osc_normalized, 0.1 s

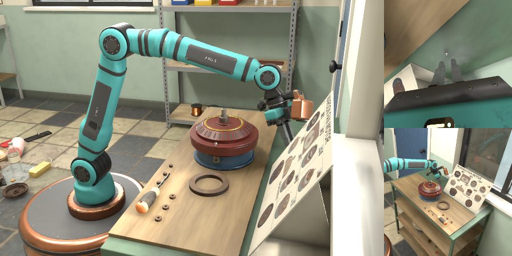R 891 -154 46, 35 -23 -91, 53 85 -1, 16. Base. Camera 832 -1323 620, -21 89 -41, 98 21 -4

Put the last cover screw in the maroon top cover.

[-0.002, 0.002, -0.001, 0.000, 0.000, 0.000, 0.71, 0.000, 0.000, 0.000]
